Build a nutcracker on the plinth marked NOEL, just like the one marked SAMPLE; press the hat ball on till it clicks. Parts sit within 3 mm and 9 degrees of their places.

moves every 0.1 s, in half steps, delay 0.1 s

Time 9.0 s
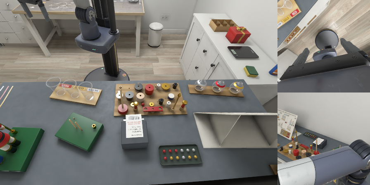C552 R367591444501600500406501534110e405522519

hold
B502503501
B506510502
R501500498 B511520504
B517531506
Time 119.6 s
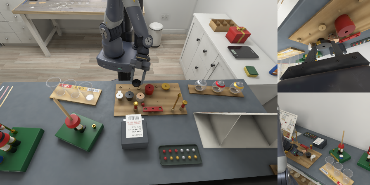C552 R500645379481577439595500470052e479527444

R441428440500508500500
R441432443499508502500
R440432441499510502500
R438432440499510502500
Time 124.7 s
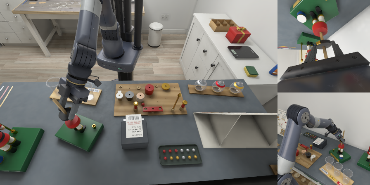C552 R435622313461576448580500440052e458535417

R499548504
R499534502
R499520502
R500508503
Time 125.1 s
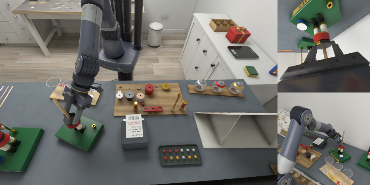C552 R435630313461576448580500440052e458537414

hold
hold
R499502502501500498513
hold
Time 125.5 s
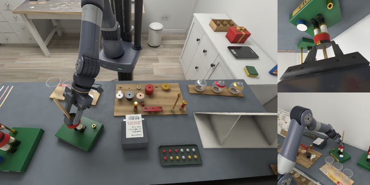C552 R435631313461576448580500440052e458537413

R499500502
hold
R499494502
R499484502
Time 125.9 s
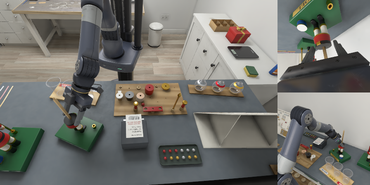C552 R435631313462577449580500440065e458538413

R500472506500502500500
R519464518501508496500
R540464531502514491500
R558480543503522490500
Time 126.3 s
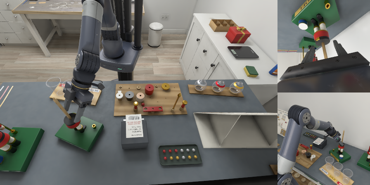C552 R438625315461578451578499437065e459536416

R569496555505528488500
R572506558506530487500
R573510559506530487500
R576512559505532488500
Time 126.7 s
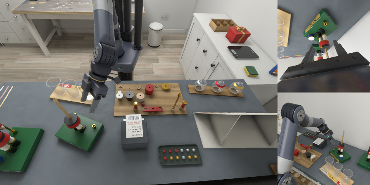C552 R453624327459583462562495422065e465533421

R574512558505532488500
R574514558506532490500
R574516558505532491500
R572516558504532493500
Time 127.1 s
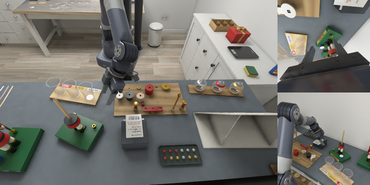C552 R470627339458587475541494409065e471533423

R572516558505532494500
R576516559505534494500
R574516558504534495500
R573516559505532497500
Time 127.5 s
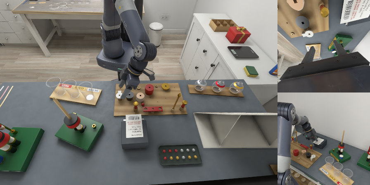C552 R487631352457589488517495402065e478534424

R572516558505532497500
R574518558504534498500
R573518556503532500500
R574520558504532501500
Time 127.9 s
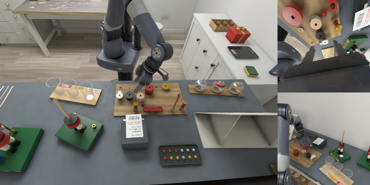C552 R504635365456590501492498400065e486537423

R571522555504532501500
R562524550505528504500
R552526544503524503500
R535530530502516501500
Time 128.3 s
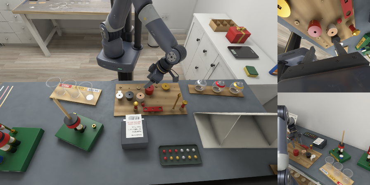C552 R519640376455588514470500404065e496541421

R515534513502508501500
R505530504
R499520502
R499510502
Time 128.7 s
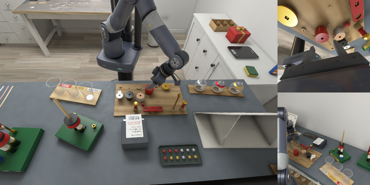C552 R522646379455588517465500406065e501546419

R499506502
hold
hold
R497498500
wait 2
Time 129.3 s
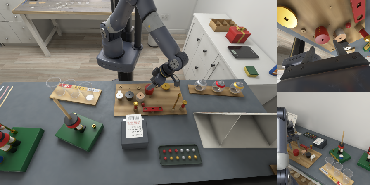C552 R522648379456588517465500406065e501546419

hold
R499512502
R499528502500502500500
R499542502
R499546502
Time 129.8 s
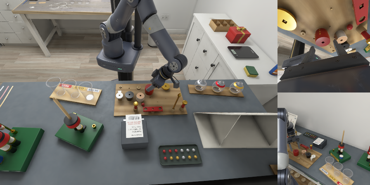C552 R522653379456588517464500407065e503549417

R499536502
R500522500
R499510502
hold
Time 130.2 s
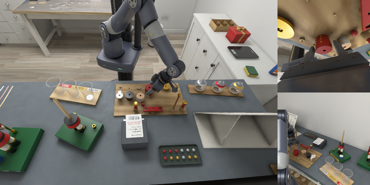C552 R522659379455588518464500407065e504551415

hold
hold
R499498502498500499460
R499498502498500499460
R499500502500500500460
